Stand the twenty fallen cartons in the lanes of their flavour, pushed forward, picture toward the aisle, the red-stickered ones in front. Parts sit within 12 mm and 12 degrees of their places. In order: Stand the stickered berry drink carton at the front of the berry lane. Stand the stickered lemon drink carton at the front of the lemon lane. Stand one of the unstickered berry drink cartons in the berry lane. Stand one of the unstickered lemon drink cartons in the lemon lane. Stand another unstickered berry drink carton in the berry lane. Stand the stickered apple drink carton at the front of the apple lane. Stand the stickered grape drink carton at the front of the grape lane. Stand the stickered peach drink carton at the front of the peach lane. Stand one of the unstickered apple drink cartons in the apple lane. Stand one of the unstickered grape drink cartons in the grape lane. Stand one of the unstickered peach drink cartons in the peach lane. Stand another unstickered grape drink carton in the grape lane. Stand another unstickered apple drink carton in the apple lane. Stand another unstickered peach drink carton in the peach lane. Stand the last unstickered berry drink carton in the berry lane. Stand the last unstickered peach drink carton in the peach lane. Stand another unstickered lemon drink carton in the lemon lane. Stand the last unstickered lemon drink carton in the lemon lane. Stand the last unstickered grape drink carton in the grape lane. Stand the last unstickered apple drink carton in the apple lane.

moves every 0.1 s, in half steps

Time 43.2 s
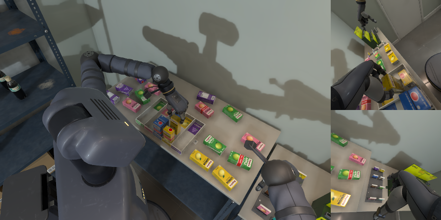C550 R587671312500600500588500548072t515488623i516605624m506544574r490540566l479539560e560616219 L510687390500600500423500564027t515483624i515426626m506456565r490459558l479459552e418637430

L499516499496502504500
L494522494493502504500
L491524489493500504500
L486520483494498506500
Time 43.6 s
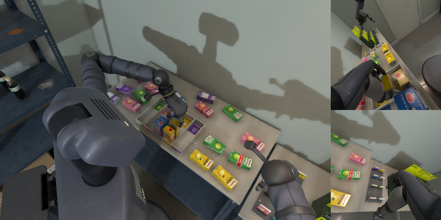C550 R587671313500600500588500548072t515488623i516605624m506544574r490540566l479539560e560616219 L509692388497600496424500565027t515483624i515426626m506456565r490459558l479459552e418638430

L484514482496500504500
L489514486497500503500
L493514493t500494499i500506499m500500499r500499499
L497512497t500498500i500502500m500500499
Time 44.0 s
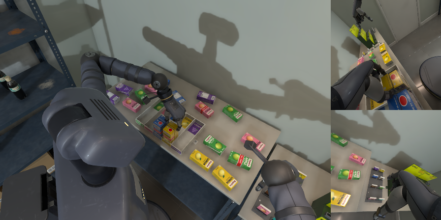C550 R587671312500600500588500548072t515488623i516605624m506544574r490540566l479539560e560616219 L507695386494600493423500564027t515483624i515425626m506456565r490458558l479459552e418638430

L499510499t500501500i500499500m500500501r500501500
L499506499t500502500i500498500m500500501r500501500
Lt501503500i501497500
Lt501504500i501497500
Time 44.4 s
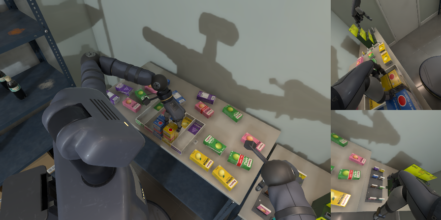C550 R587671312500600500588500548072t515488623i516605624m506544574r490540566l479539560e560616219 L506696385494600494424500564031t515485624i515423626m506456565r490459558l479459552e418638430

hold
Li500499500
Lt500502500
L500480506
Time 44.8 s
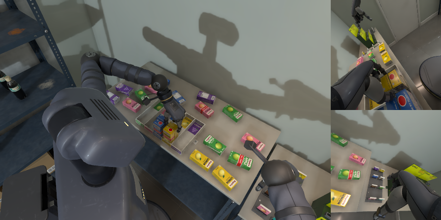C550 R587671312500600500588500548072t515488623i516605624m506544574r490540566l479539560e560616219 L506696385494600493424500565034t516488624i515421626m506456565r490459558l479459552e418638430

L499456513
L498460545501486499500
L494482583501466499500t500502500i500496500m500500502r500500502l500501502
Re500500500 L490500610501452499500t500501500m500501505e439520476
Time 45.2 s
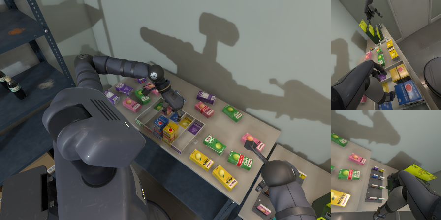C550 R587671312500600500588500548072t515488623i516605624m506544574r490540566l479539560e560616219 L506690398496600493414500551036t515489624i515419626m506456566r490459559l478459553e411639428

L490510622501442499500m500500506r500499504l500502505
L492514619501438499500m500500506r500500504
L492518613504440501500m500500504r500500504l501501504
L494516609506440500500r500500502
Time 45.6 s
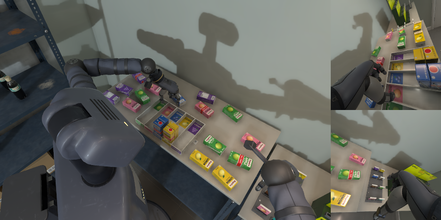C550 R587671313500600500588500548072t515488623i516605624m506544574r490540566l479539560e560616219 L504692421499600493401500513037t516489624i515417626m506456573r490459563l478461557e401642423

L492516608506438500500r500500502l501500502
L492518605504438501500m500500501r500500502e493504496
L494518606504438501500l500500501e506504503
L495520608504438501500r500501501
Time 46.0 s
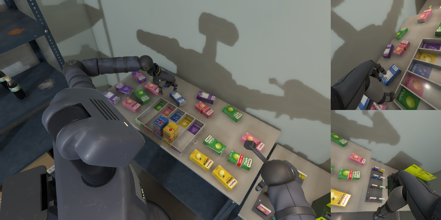C550 R587670312500600500588500548072t515488623i516605624m506544574r490540566l479539560e560616219 L501697448501600496408500462037t516489624i515417626m506456574r490459565l479461559e400642422

L497524609504438501500r500501501
L495528613504438501500
L495534616504440501500
L495542608504448501500
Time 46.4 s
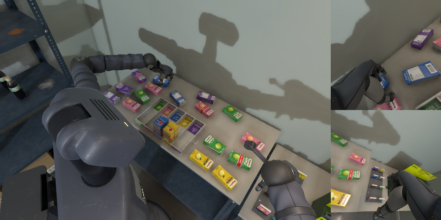C550 R587671312500600500588500548072t515488623i516605624m506544574r490540566l479539560e560616219 L500703472501600498434500425037t516489624i515417626m506456574r490460566l479461560e407640426

L498548593503456503500
L499546564503472503500
L502536530
L500522508
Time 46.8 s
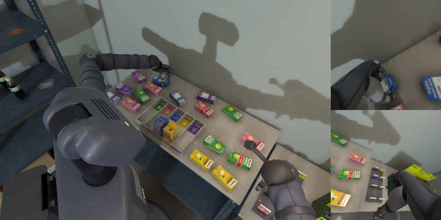C550 R587671313500600500588500548072t515488623i516605624m506544574r490540566l479539560e560616219 L499712484500600499447500415037t516489624i515417626m506456574r490460566l479461560e416639430

hold
L501500499
hold
hold
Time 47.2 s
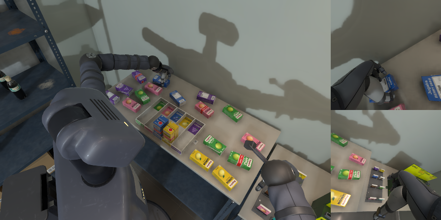C550 R587671312500600500588500548072t515488623i516605624m506544574r490540566l479539560e560616219 L499713484500600500447500415037t516489624i515417626m506456574r490460566l479461560e416639430

hold
L503510497
L506518497500502500500t500496500i500504500
L504522499t500495500
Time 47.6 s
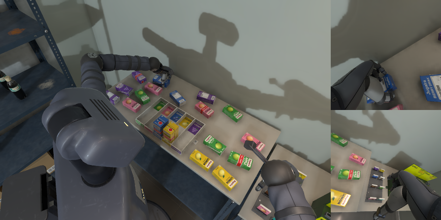C550 R587671312500600500588500548072t515488623i516605624m506544574r490540566l479539560e560616219 L500715484500600500446500416035t516488624i515419626m506456574r490460566l479461560e418639430

L501522499i500504500
L500516500t500496500i500505500
Lt500496500i500505500
L500502500i500506500
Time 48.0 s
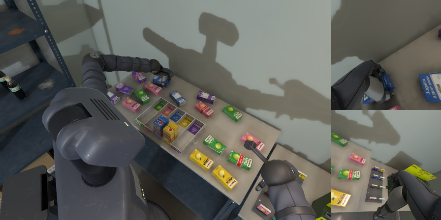C550 R587671312500600500588500548072t515488623i516605624m506544574r490540566l479539560e560616219 L500718484500600500446500416028t516483624i515424626m506456574r490460566l479461560e419640431

Lt499500500i500502500
Lt500496500i501506499m500500499r500500499l500500499
Lt500493499i501508498m500500497r500500497l501500497
L499496499
L499476499t501492499i500507499m500500497r500500497
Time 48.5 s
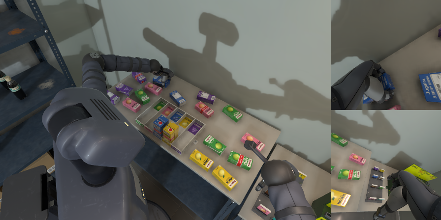C550 R587671312500600500588500548072t515488623i516605624m506544574r490540566l479539560e560616219 L500718484500600500446500416027t515483624i516426625m506456573r490460564l479461558e419640431

L500452500m500500497r500500497l500500497
L500432500m500500497
L501414499m500500497r500500497
L501398493500508500500m500500497r500499497l500499498
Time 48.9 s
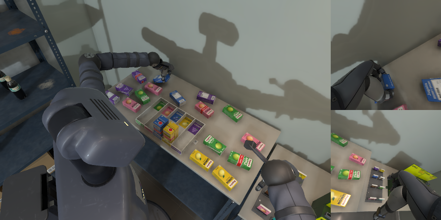C550 R587671313500600500588500548072t515488623i516605624m506544574r490540566l479539560e560616219 L500707484500600500446500416027t515483624i515426625m506456569r490460561l479461555e415639429

L501392482500520500500
L502416455500536500500m500500497
Re500498500 L505446429500550500500e466512486
L505472415500556500500m500499498r499499499l500499499
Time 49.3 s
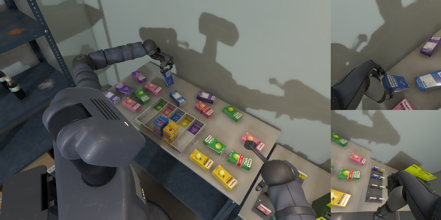C550 R587671312500600500588500548072t515488623i516605624m506544574r490540566l479539560e560616219 L500687475500600500427500432027t516483624i515426625m506456565r490459558l479460553e408640427

L508486412500558500500
L506496414499558501500
L508498415499558501500
L506502417497558500500
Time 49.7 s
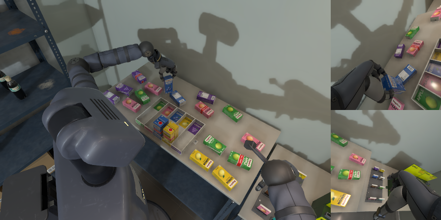C550 R587671313500600500588500548072t515488623i516605624m506544574r490540566l479539560e560616219 L502685456500600501405500469027t516483624i515426625m506455564r490459558l478459552e404642424

L506502417499558499500
L505500418499558499500
L506502417500558500500
L506502414499558501500e514502506
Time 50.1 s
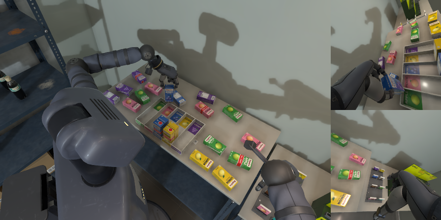C550 R587671313500600500588500548072t515488623i516605624m506544574r490540566l479539560e560616219 L504685438500600501401500512027t516483624i515426625m506455564r490459558l478459552e403641424

L505502412499556501500
L505502415499554499500
L502504415497550500500
L501502422499544501500
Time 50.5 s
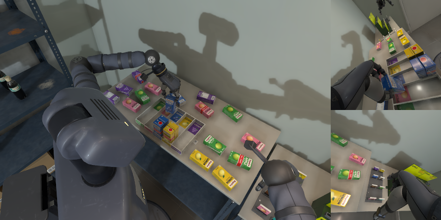C550 R587671313500600500588500548072t515488623i516605624m506544574r490540566l479539560e560616219 L505686419500600500414500551027t516483624i515426625m506455564r490459558l478459552e407641426

L499502432500534500500
L497504443500520500500t499492499r500499500
L493504456
L493500476
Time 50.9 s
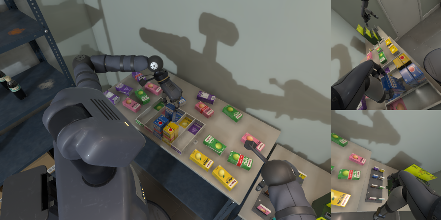C550 R587671312500600500588500548072t515488623i516605624m506544574r490540566l479539560e560616219 L504687407500600500424500565027t515483624i515426625m506455564r490458558l478459552e409640427

hold
L500500500
hold
hold
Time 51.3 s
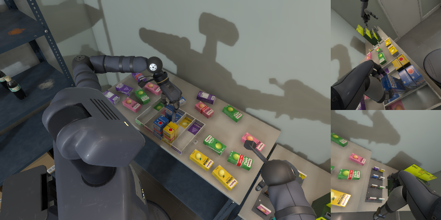C550 R587671313500600500588500548072t515488623i516605624m506544574r490540566l479539560e560616219 L504687406500600500424500565027t515483624i515425625m506455564r490458558l478459552e409640427

L499504499
L497512497
L491520492
L487524485
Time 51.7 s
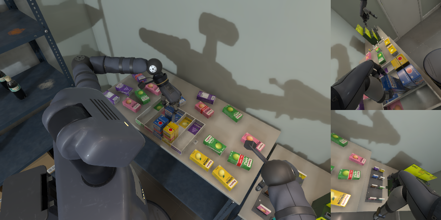C550 R587671312500600500588500548072t515488623i516605624m506544574r490540566l479539560e560616219 L504689405500600500424500564027t515483624i515425625m506455564r490458558l478459552e408640427

L484520482
L484514482
L489514486
L494514494t501494499i501505499
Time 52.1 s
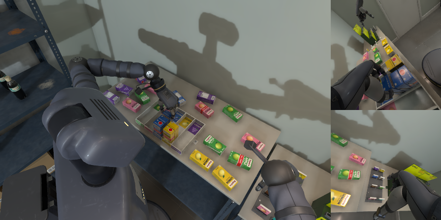C550 R587671312500600500588500548072t515488623i516605624m506544574r490540566l479539560e560616219 L500694401500600500424500564027t514483624i515425625m506455564r490458558l478459552e405641425

L499512499t500498500i500502500
L500510500t500501500i500499500
Lt500502500i500498500
Lt500503500i500497500
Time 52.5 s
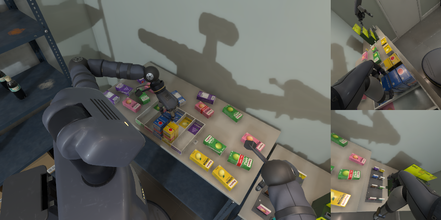C550 R587671312500600500588500548072t515488623i516605624m506544574r490540566l479539560e560616219 L500696401500600500424500565029t515484624i515424625m506455564r490458558l478459552e405641425

Lt500503500i500497500
hold
L500496500t500501500i500498500m500501504r500500502l500500502
L501476501m500500506r500500504
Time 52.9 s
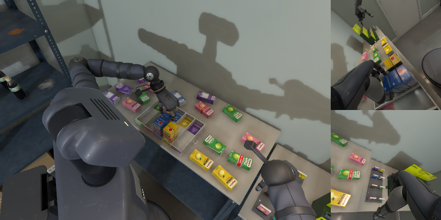C550 R587671313500600500588500548072t515488623i516605624m506544574r490540566l479539560e560616219 L500695401500600500424500564033t514487624i515421625m506456566r490458559l478459553e405641425

L503454506500496500500m500500506l501502505
L507438515500482500500m500500506r500500503e496508496
L510432524500470500500t500502500i500497500r500500502l500500503
L512440525500468500500m500501503r500500502l500500502
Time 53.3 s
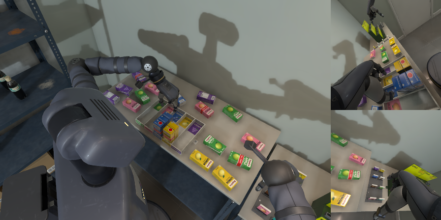C550 R587671312500600500588500548072t515488623i516605624m506544574r490540566l479539560e560616219 L502682405500600500415500552035t514488624i515419625m506456573r490458563l478460557e404642425

L510454521500472500500r500500502l500500502
L507474513500482500500t501501500
Lr500501501
Lr500501501
hold
Lr500501501
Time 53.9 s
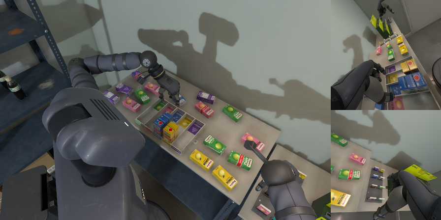C550 R587671312500600500588500548072t515488623i516605624m506544574r490540566l479539560e560616219 L503677407500600500409500542036t515489624i515417625m506457574r490459565l478461559e404642425

B500500504
B500500511
B500500521
B500500529
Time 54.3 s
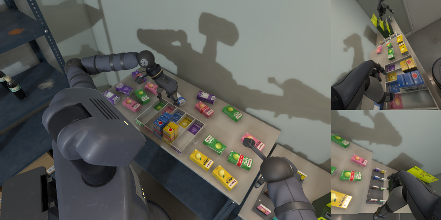C550 R586671317500600500586500551072t515488623i516605624m506544574r490540566l479539560e562616223 L500677409500600500408500540036t515489624i515417625m506457574r490460566l478461559e400642423

R497500503 L497500503 B500500536
B500500543
R499500501 B500500550
B500500556
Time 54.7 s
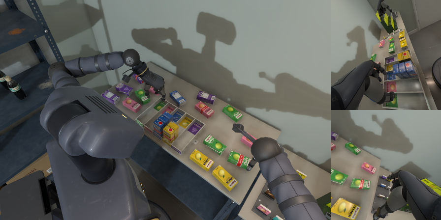C550 R583671331500600500580500560072t515488623i516605624m506544574r490540566l479539560e570616238 L487677414500600500405500530036t515489624i515417625m506457574r490460566l478461559e384642416

L497500500 B500500562
B500500567
R499498501 B500500572
B500500575
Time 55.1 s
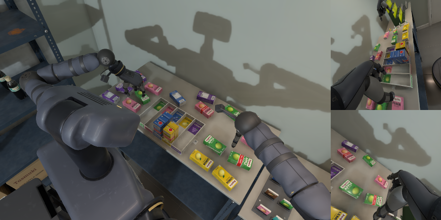C550 R571671360500600500565500576072t515488623i516605624m506544574r490540566l479539560e579616264 L459677419500600500400500508036t515489624i515417625m506457574r490460566l478461559e360642401

B500500578
R500500500 B500500581
B500500582
B500500583
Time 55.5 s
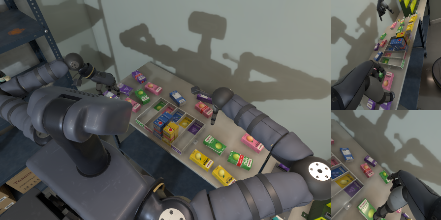C550 R554671385500600500547500588072t515488623i516605624m506544574r490540566l479539560e582616297 L432677419500600500401500487036t515489624i515417625m506457574r490460566l478461559e337642376

B500500582
B500500581
B500500579
B500500577
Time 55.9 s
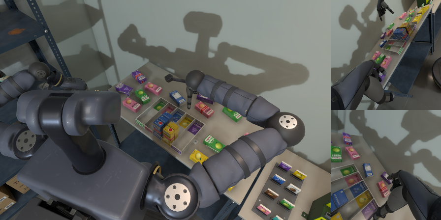C550 R524671411500600500521500598072t515488623i516605624m506544574r490540566l479539560e577616329 L397677410500600500408500460036t515489624i515417625m506457574r490460566l478461559e320642346

B500500573
B500500568
B500500563
B500500558
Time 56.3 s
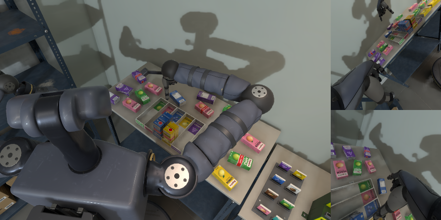C550 R501671423500600500503500600072t515488623i516605624m506544574r490540566l479539560e566616356 L376677398500600500417500444036t515489624i515417625m506457574r490460566l478461559e311642318

B500500552
B500500545
R503500500 B500500537
L503500500 B500500530
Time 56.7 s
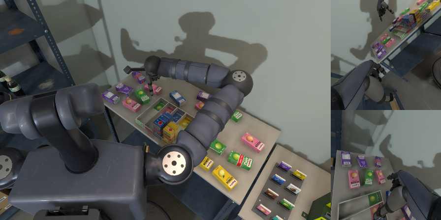C550 R480671429500600500487500599072t515488623i516605624m506544574r490540566l479539560e556616372 L361677386500600500427500432036t515489624i515417625m506457574r490460566l478461559e309642299

B500500522
R501500499 B500500514
R504500499 L503498503
hold
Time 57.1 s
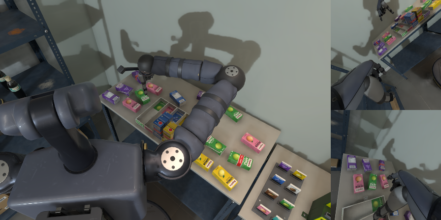C550 R472671431500600500482500598072t515488623i516605624m506544574r490540566l479539560e553616376 L356677381500600500431500427036t515489624i515417625m506457574r490460566l478461559e309642293

L501500501
R500500500
hold
hold
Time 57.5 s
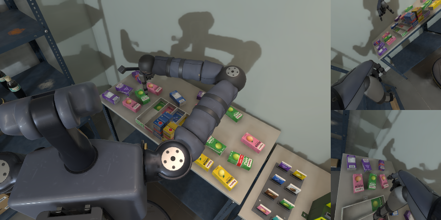C550 R473671431500600500482500598072t515488623i516605624m506544574r490540566l479539560e553616376 L357677381500600500431500428036t515489624i515417625m506457574r490460566l478461559e309642293

R524506484499502504500t500507501i499493501
R548512468499506510500t500512501i499489501
R566516456499510513500t500512501i500488501
R575518450499510513500t500513500i500487500
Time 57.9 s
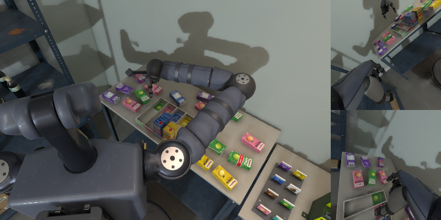C550 R481673425494600499486500599056t515498624i515595625m506544574r490540566l479539560e563620368 L356677381500600500431500428036t515489624i515417625m506457574r490460566l478461559e309642293

R587522446499512513500t500512500i500488500
R599524445497514511500t500511501i500489501m500500499r500501499l500500499
R611526455499514510500t500503500i500497500m501500500
R619526465499516507500t500510500i501490500m500500499r500500499
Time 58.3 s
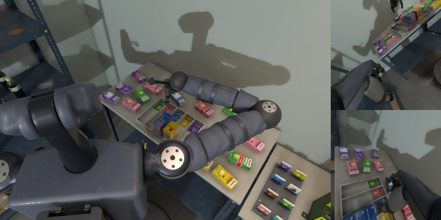C550 R502678414485599500496500600038t515510625i515582626m506544574r490540566l479539559e579631345 L356677381500600500431500428036t515489624i515417625m506457574r490460566l478461559e309642293

R614526455499516504500t501521497i502479497m500500497r500500497l500500498
R606528438500518503500t500501500i500498500m500500501r500500501l501500500
R601528431501518501500t499493500i499509500l500500501e510550356
R598528428500518500500t499487501m500500502r500500502e496552359
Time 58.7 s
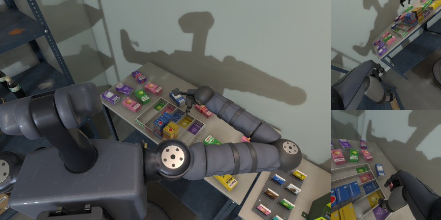C550 R526684403482598502509499600028t515517624i516576625m506543574r490540565l479539559e585641315 L357677381500600500431500428036t515489624i515417625m506457574r490460566l478461559e309642293

R597530427497520497500e483550366
R598532428497520494500e471542373
R598532428497518492500
R598532428497518492500
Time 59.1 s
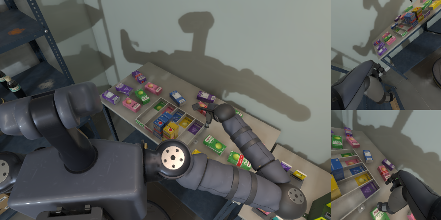C550 R545690389485599504521500598037t515511625i515583625m506544574r490540566l478539560e579650287 L357677381500600500431500428036t515489624i515417625m506457574r490460566l478461559e309641293

R597530430497520489500e453514406
R597532430494518486500e454510421
R597536430493518485500e456504431
R593536429494518483500e454498435
